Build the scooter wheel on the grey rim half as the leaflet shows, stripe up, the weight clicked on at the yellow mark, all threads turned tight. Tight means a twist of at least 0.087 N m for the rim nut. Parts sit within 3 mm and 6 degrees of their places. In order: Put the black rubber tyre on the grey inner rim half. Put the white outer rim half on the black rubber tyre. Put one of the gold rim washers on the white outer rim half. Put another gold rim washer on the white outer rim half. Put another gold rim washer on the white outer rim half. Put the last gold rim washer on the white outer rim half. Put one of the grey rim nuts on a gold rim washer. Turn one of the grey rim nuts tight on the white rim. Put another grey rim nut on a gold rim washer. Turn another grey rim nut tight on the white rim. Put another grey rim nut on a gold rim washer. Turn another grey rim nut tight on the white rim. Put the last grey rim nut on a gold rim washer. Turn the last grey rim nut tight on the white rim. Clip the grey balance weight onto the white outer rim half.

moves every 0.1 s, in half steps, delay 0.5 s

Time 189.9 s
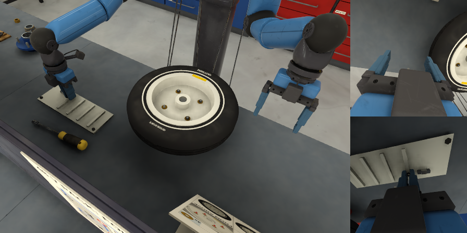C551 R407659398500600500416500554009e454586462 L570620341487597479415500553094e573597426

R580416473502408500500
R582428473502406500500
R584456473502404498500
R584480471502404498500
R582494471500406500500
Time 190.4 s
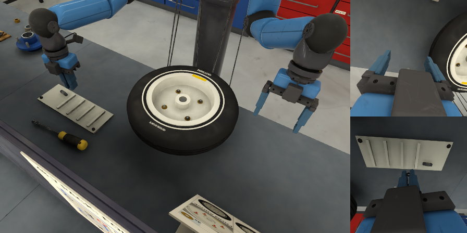C551 R418639395500600499401500516009e460588463 L570620342487597479415500553094e573597426

R582498473500406500500
R582500473500406498500
R582498473500404498500
R582498473500406500500
R582500473500406500500
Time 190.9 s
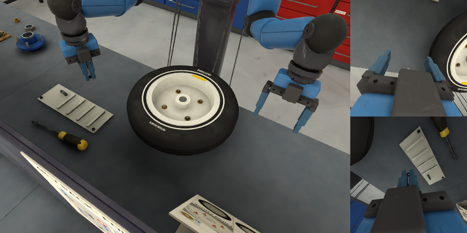C551 R440626387500600501425500433009e468588459 L570620341487597479415500553094e573597426

R582500473500406498500
R582500473500406498500
R582498473498406498500
R580500473498406500500
R578500473500410500500
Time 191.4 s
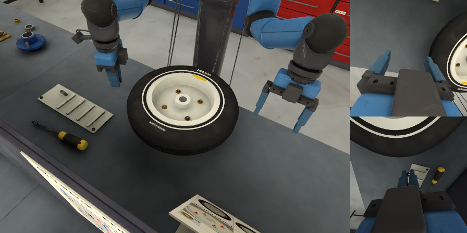C551 R463626380499600501506501400009e475587455 L570620341487597479415500553094e573597426

R572500477500418498500
R556506483500436498500
R538514488500456500500
R518520494500478500500
R504522498
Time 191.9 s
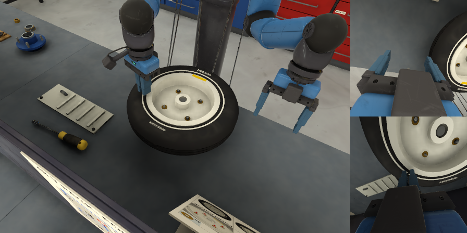C551 R483626373499600500576501436009e482585451 L570620341487597479415500553094e573597426

R500516502
hold
hold
R500498500
hold
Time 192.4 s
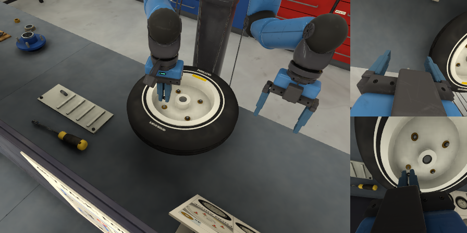C551 R496630369499600501598501483009e487582447 L570620341487597479415500553094e573597426

R500502500
R498508500
R498514502
R498518502
R500516500
R500514500
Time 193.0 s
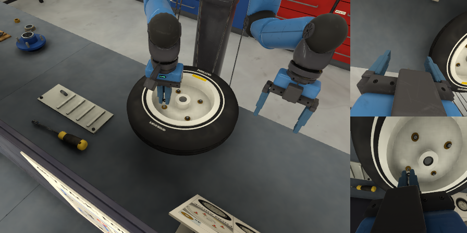C551 R496631369500600500598501482009e487582447 L570620341487597479415500553094e573597426

R500512500
R500512500
R500508500
R500504500
hold
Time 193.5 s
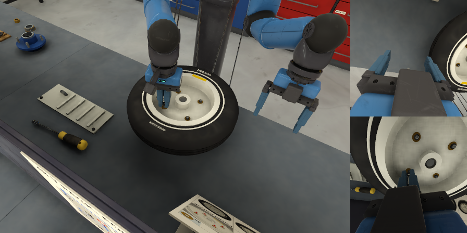C551 R496635369500600501598501482009e487583448 L570620341487597479415500553094e573597426

hold
R500502500498548500500
R500502500498596500500
R500502500500612500500
R500502500500614500500
R500502500500616500500
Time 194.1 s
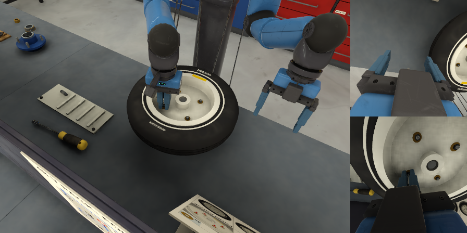C551 R496637369500600501598500482009e487583448 L570620342487597479415500553094e573597426

R500500500500614500500
R500500500500614500500
R500500500500614500500
R502500500498614500500
R502500500498614500500
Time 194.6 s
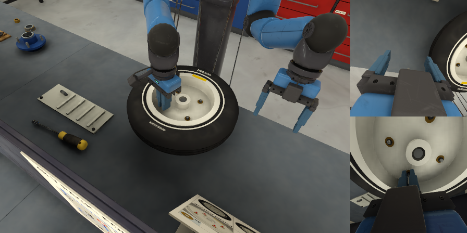C551 R496637369500600500557500418009e487583448 L570620342487597479415500553094e573597426

R502500500500614500500
R502500500500616500500
R502500500500614500500
R502500500500614500500
R502500500500616500500
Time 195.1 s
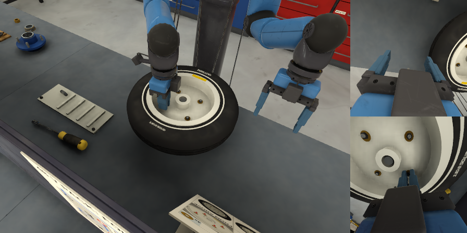C551 R496637369500600500445500416009e487583448 L570620342487597479415500553094e573597426

R502500500498614500500
R502500498498614500500
R500500498500614498500
R500500498500614498500
R500500498498614500500
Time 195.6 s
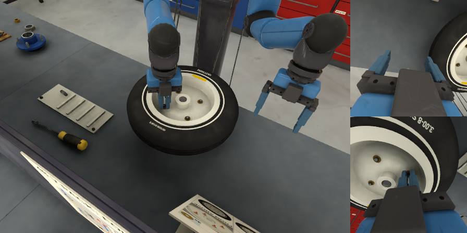C551 R496637369499600500401499510009e487583448 L570620341487597479415500553094e573597426

R500500498498616500500
R500500498500614500500
R500500498500614500500
R500500498498616500500
R500500500498614500500
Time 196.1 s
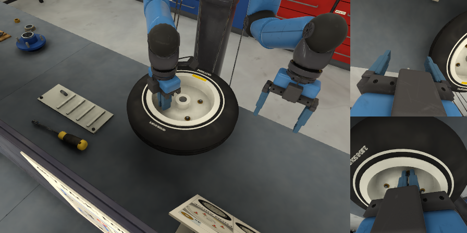C551 R496638369500600501452500588009e487583448 L570620342487597479415500553094e573597426

R500500500500606500500
R500500500500566500500
R500500500500522500500
hold
hold
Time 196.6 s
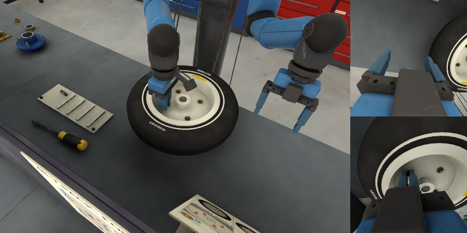C551 R496638369500600500556500583009e487583448 L570620342487597479415500553094e573597426

R500500500500500500510
R500500500500500500509
hold
hold
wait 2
R500498500500474500500
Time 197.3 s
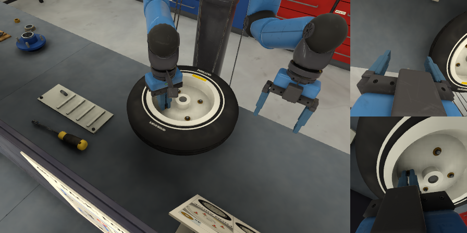C551 R496638369500600500589500545009e487583448 L570620341487597479415500553094e573597426

R500498502500428500500
R500500502500396500500
R500500500500388500500
R500500500500386500500
R500500500500384500500
